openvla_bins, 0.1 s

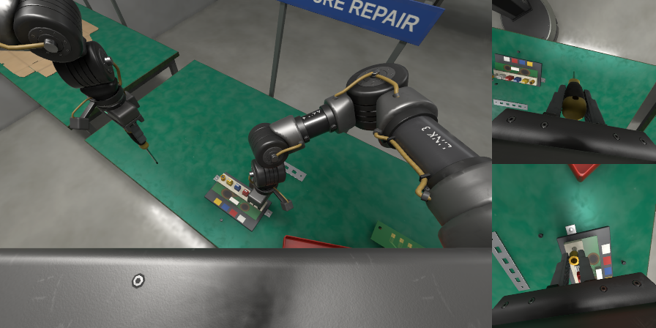R 54 121 698, 0 50 87, -59 70 -41, 17. L -301 -80 570, 0 50 86, -80 -51 30, 32. Base. Head 0 60. Camera 1527, 0 -50 -87

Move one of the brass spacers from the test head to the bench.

136 120 131 128 128 128 26 128 128 128 128 128 128 0 128 128 128 128 128
